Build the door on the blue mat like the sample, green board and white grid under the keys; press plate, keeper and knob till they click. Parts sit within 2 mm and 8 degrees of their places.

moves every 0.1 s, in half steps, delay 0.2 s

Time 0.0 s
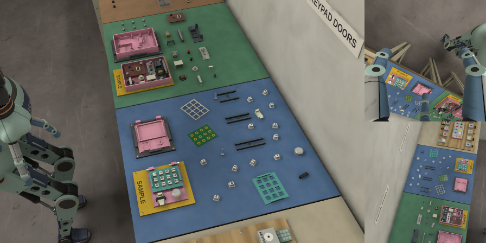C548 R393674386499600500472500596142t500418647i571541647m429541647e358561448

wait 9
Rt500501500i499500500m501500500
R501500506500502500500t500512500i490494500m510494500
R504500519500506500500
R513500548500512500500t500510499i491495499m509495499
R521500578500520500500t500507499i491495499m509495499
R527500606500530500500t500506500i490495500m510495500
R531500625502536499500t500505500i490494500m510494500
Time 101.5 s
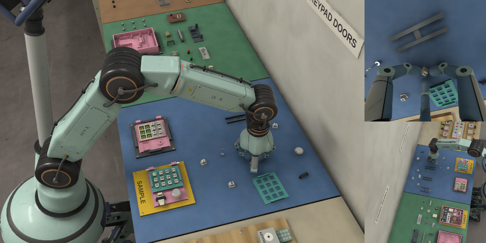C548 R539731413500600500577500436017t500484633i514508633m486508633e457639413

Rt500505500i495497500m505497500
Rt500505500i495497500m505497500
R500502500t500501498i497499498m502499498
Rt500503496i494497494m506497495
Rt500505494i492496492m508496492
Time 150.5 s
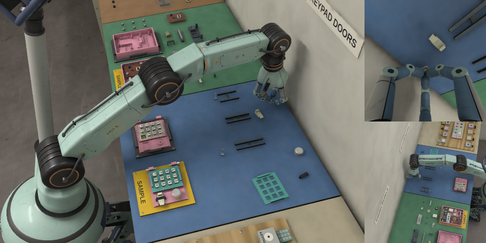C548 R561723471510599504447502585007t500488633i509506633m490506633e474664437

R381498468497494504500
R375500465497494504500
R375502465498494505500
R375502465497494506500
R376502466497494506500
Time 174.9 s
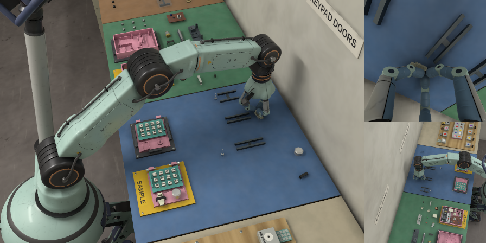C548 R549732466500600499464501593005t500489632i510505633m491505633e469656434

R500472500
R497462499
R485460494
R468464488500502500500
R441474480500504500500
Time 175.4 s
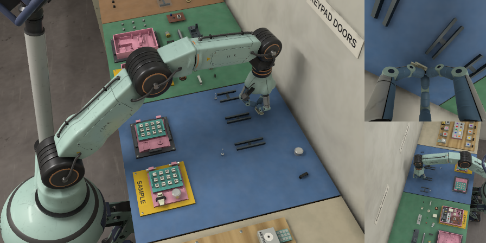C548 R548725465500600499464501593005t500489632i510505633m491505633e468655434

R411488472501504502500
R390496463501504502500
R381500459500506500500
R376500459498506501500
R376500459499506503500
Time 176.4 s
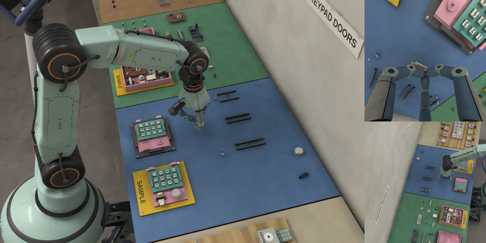C548 R493721447501600500473500596005t500489632i510505633m491505633e424622414

R379500460499506503500
R392500462
R412500469499504503500
R441504480
R469510490
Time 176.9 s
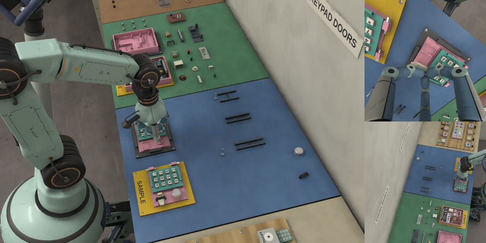C548 R462721437501600500477500597005t500489632i510505633m491505633e396619400

R489516497
R497518499
R500514500
hold
hold
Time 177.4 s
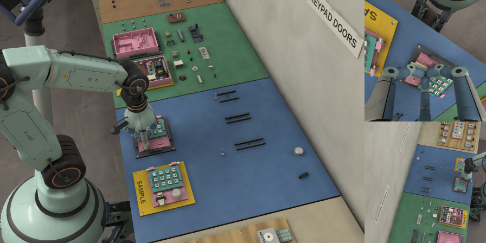C548 R456724434500600500478500597005t500489632i510505633m491505633e390619396

hold
R499502503500502496500
R497504506501502493500
R497508506499502494500
R500512504500502496500
R501512502
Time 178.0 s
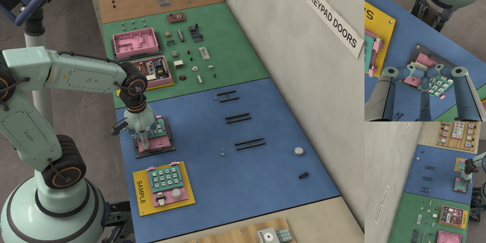C548 R456725435502600500478501598005t500489632i510505633m491505633e390619395

R500510500
hold
R500502500
hold
hold
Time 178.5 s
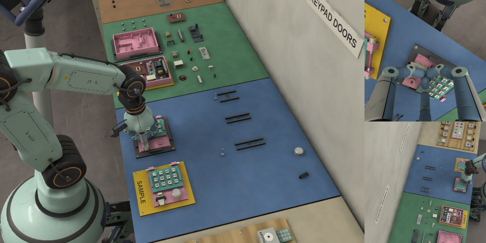C548 R456728436504600500479501598005t500489632i510505633m491505633e391619395

Rt500502498i496498497m504498497
Rt500499500i499500500m501500500
Rt500498500i502501500m498501500
Rt500496500i504502500m496502500
Rt500496500i505503500m495503500
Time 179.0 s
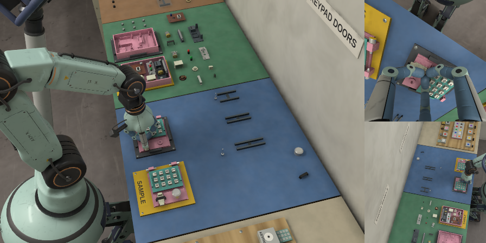C548 R456728436504600500479501598006t500489632i510505633m491505633e391619395

Ri503502500
hold
hold
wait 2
R500496500t500489501i509505500m492505500
R500492500
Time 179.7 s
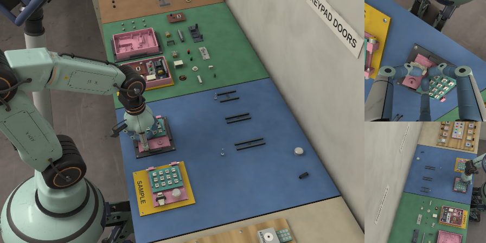C548 R456728436504600500479501598016t500485632i514508633m486508633e391619395

R499486498t500492500m493504500
R499480498i503502500
R500474500
R503472501
R518480495498498501500
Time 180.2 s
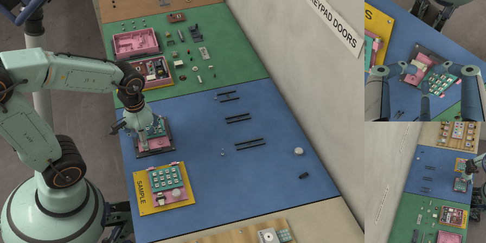C548 R456724435504600500479501598035t500474633i522513633m478513633e389620394

R537492488497498499500
R571498479496496497500
R595500470495494498500
R615502463492494498500
R625500462492492498500
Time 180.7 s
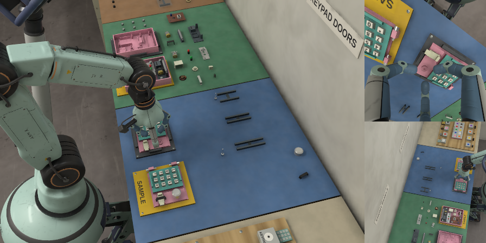C548 R467721432505600498477503597036t500474633i523513633m478513633e392619399

R627500461494492497500
R626502459493492495500
R626500459491492496500
R627500461491492496500
R627500461491492496500
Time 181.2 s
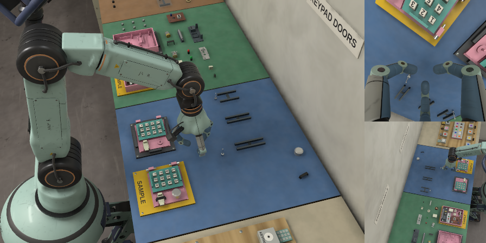C548 R500721421506600492470509595036t500474633i523513633m478513633e416620412

R625500462491494496500
R625502462493494495500
R627502461494492497500
R627500461492492498500
R627500461491492496500
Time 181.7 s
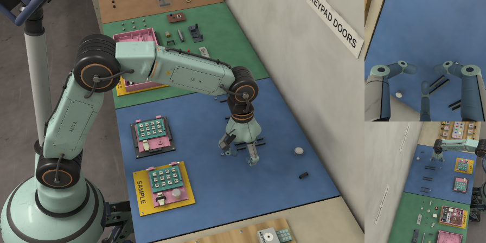C548 R534721410508599486464516592036t500474633i523513633m478513633e444630414

R624502463491492496500
R619502463492492498500
R599504472494494497500
R573510480496496497500
R540520489
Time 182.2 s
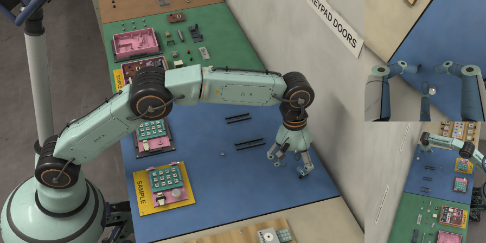C548 R567721399509597480458522588036t500474633i523513633m478513633e471653412

R519530496
R505528502
R501524502499500498500
R500512500
R500504500
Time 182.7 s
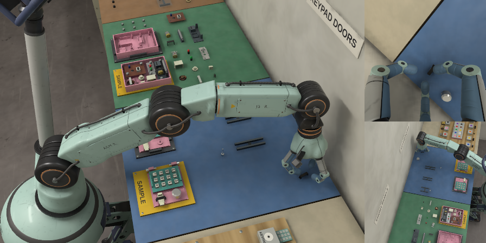C548 R574727397510597479457524587036t500474633i523513633m478513633e481668411

hold
hold
R500510500500496500500
R500518500500494500500
R502518499
R502514499
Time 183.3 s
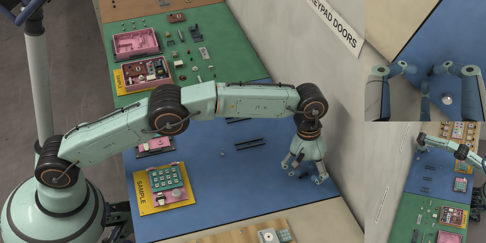C548 R575729397511597478456524587036t500474633i523513633m478513633e481667411

R500510500
hold
hold
hold
R500502500t500503499i499499499m502499499
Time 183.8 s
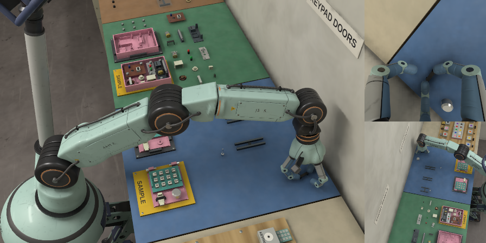C548 R575732397511597479455524586036t500474633i523513633m478513633e481667411

Rt500505499i496498498m504498498
Rt500502500i499500500m501500500
Rt500502500i497499499m503499499
Rt500503499i495497498m505497498
Rt500502501i497498501m502498501
Rt500499500i499499500m501499500
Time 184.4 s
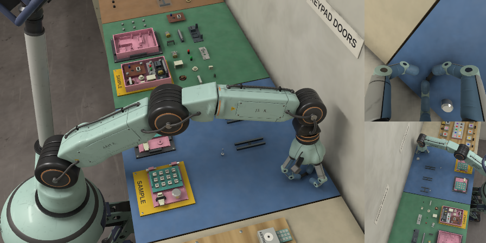C548 R575732397511597479455524586029t500478632i520512632m481512632e481667411

Rt500500499i496499498m504499498
R500494500t500503498i494497496m507497496
R500484500t500503498
R500472500
R498462501
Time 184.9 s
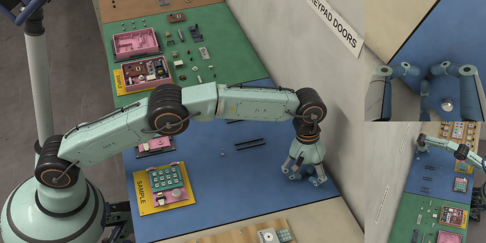C548 R575731397511597479455524586026t500481631i520509632m481509632e481667411

R486458503
R466462510500502500500
R441472517500504500500
R412486524500506500500
R390494529500508500500
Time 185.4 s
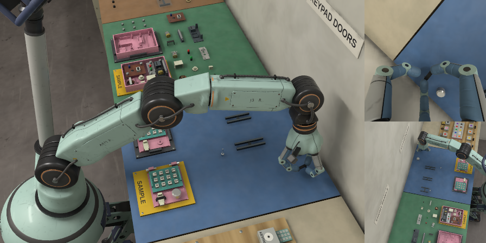C548 R570722398511597478456524586025t500482630i520508632m481508632e477661411

R381498532501508502500
R379500533499508503500
R379502533499508503500
R381502532502508503500
R381502532502508503500
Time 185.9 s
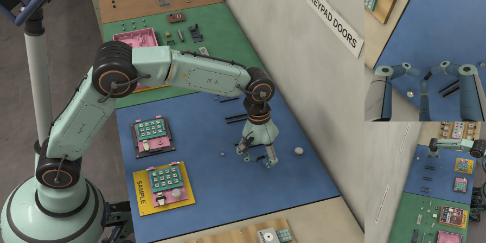C548 R540720407511597477462525589025t500482630i520508632m481508632e452636415

R379500533499508503500
R379500533499510503500
R381500532500508504500
R381502532502508503500
R382502534501508502500
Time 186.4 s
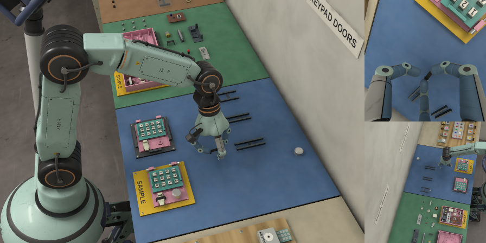C548 R507721416509597477469525592025t500482630i520508632m481508632e427623414

R379500533499508503500
R381500532500508504500
R382500534500510504500
R391500531502508503500
R411500525502506503500
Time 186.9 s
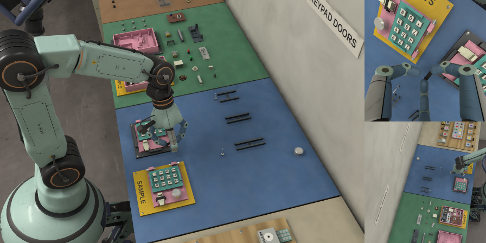C548 R475721425508597476475525594025t500482630i520508632m481508632e404618405

R439504518
R467514511499502503500
R487520505499502503500
R497520502
R501514502
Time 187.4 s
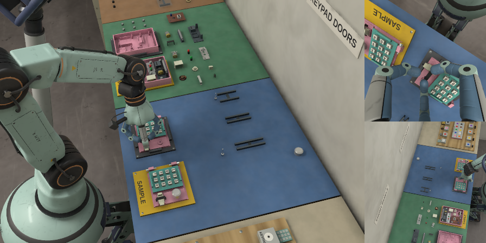C548 R457723430506597476479525595025t500482630i520508632m481508632e397619393

R501508502
R500502500
hold
hold
hold
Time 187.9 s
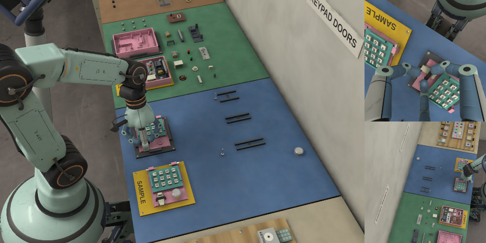C548 R457725430505597476479524595025t500482630i520508632m481508632e399619395

R501506502503496501500
R504510503505494502500
R503512501
R500510500501498502500
R498508501
R500508500
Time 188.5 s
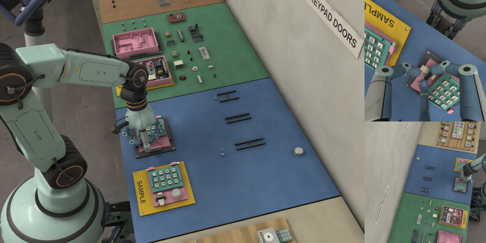C548 R457727430505598479476522595025t500482630i520508632m481508632e398619396

R500506500
R500504500
hold
hold
hold
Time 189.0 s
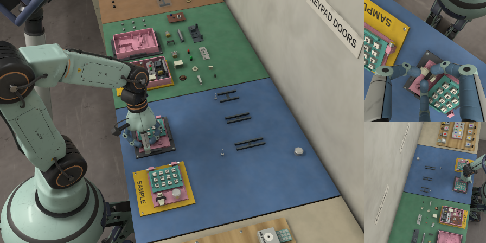C548 R457729430505598479476522595025t500482630i520508632m481508632e399619397

Rt500497501i496501498m503501498
Rt500493502i501504500m498504500
Rt500490503i505506501m494506501
Rm494506501
Rt500496501
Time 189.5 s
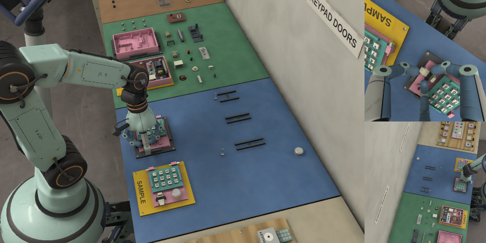C548 R457729430505598479476522595029t500477631i520511632m480510632e399619397

hold
hold
hold
R500496500
R500492500
R500488500
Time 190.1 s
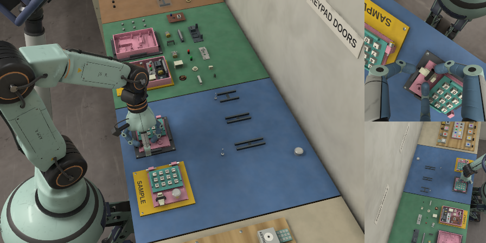C548 R457729430505598479476522595042t500471633i525514633m475515633e399619397

R500484500
R498484501503500501500
R499488503505500502500
R498492508515502503500
R495498516524502505500
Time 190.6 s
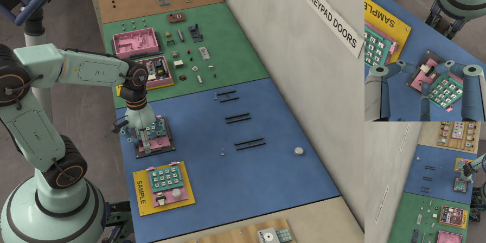C548 R457725431504598480476520595042t500471633i525514633m475515633e397619395

R495500524534502508500
R495500528542502509500
R496498525539502508500
R497498520532502508500
R498500513521502504500
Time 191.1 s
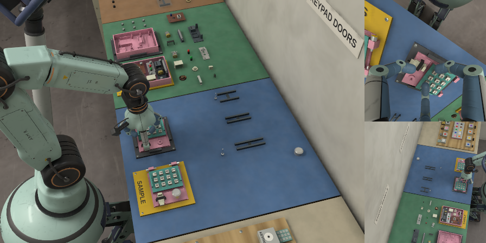C548 R455725437498600508477492597042t500471633i525514633m475515633e390619397

R499502507510502501500
R499502503504500500500
hold
hold
R498504501
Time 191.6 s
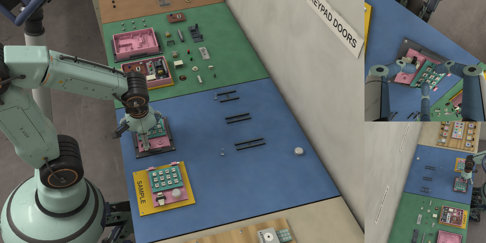C548 R455725440495597522479478595042t500471633i525514633m475515633e387619401

R498508501
R498510501
R498508501
R500508500
R500508500
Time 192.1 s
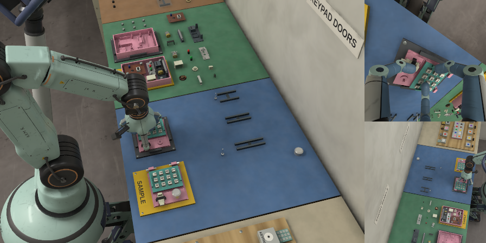C548 R455727440495598522479478595042t500471633i525514633m475515633e388619402

R500510500
R501512502
R501514502t500498502
R499514503t500497503
Rt500496504
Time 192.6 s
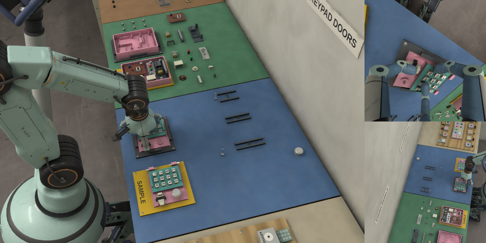C548 R455728440496598521479479595041t500473630i525514633m475515633e389619402

R499512503504500503500t500495504
Rt500495505
Rt500494505
Rt500493506
R497508504
R497504504t500492506
R499502503t500492506
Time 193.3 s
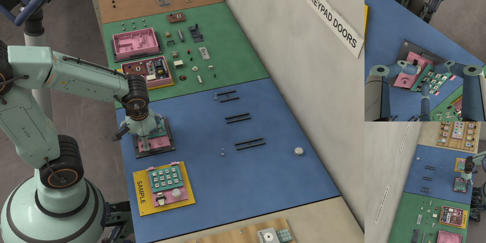C548 R455728439496598520479480596040t500474630i525514633m475515633e389619402

R499498503t500492505
R498496501
R500494500
R500496500
Rt500498501
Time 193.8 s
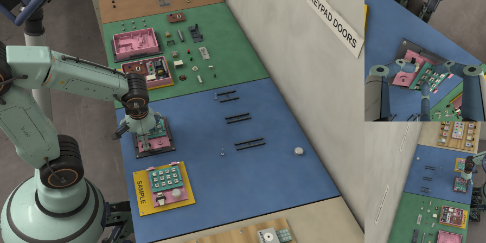C548 R455727440495598521479478595043t500469635i525514633m475515633e388619401

Rt500500499
Rt500501499
R500498500t500504498i498499500m503498500
R500490500t500505498
R500482500t500505498i498499500
R500478500t500504498
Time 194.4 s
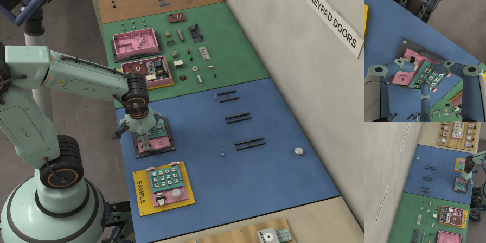C548 R455726440495597522479478595042t500469634i524514633m476514633e388619402

R504476500t500504498i497498499m503498499
R515484498t500500499i499500500m500499500
R532494496499498498500t500501500m499500500
R564500492495496496500
R592500488494494494500i501500500
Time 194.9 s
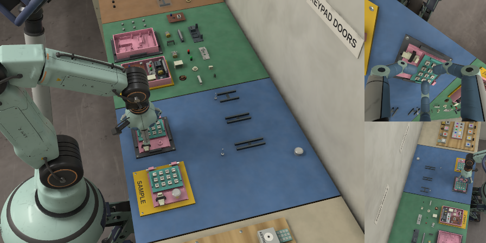C548 R457721440495597522479478595035t500473632i522513632m478512632e386619401

R612500483494494494500
R624500481494492494500
R629500481493492492500
R627500482493492492500
R627500482493492492500
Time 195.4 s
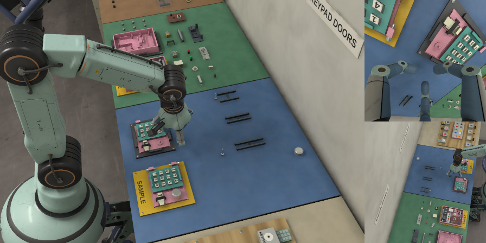C548 R485721435498599517472483594036t500474632i522513632m477513632e407619410

R629502481492492490500
R629500481492492490500
R627500482493494492500
R627500482492494493500
R625500483492492493500
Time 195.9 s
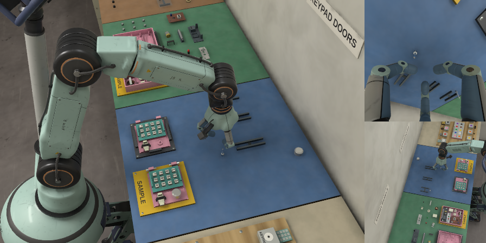C548 R519720430503599511464491593036t500474632i522513632m477513632e434626414

R630500482493492492500
R629500481493492492500
R625500483493492492500
R617502485493492492500
R600506486493494492500
